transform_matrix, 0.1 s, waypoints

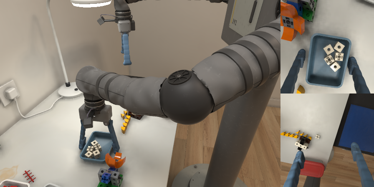R 513 -148 224, 0 0 -100, 16 -99 0, 124. L 598 196 21, 3 17 -99, 98 -18 -1, 114. Camera 437 672 553, 2 -84 -54, -100 0 -2
right matrix: 0.987 0.161 0.000 0.513 0.161 -0.987 0.000 -0.148 0.000 0.000 -1.000 0.224; gripper: 0.124
left matrix: 0.174 0.984 0.025 0.598 0.970 -0.175 0.169 0.196 0.171 -0.005 -0.985 0.021; gripper: 0.114

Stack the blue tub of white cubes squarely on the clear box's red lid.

left matrix: 0.174 0.984 0.026 0.598 0.970 -0.176 0.169 0.196 0.171 -0.004 -0.985 0.021; gripper: 0.083
